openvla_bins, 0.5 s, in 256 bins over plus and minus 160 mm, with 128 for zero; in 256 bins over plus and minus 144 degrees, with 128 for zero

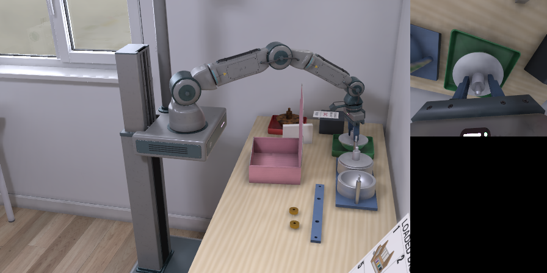R 636 -5 2006, 14 89 44, -13 -42 90, 42. Base. Camera 958, -5 -90 -43

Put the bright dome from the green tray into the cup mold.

128 119 123 128 128 128 40 128 128 128
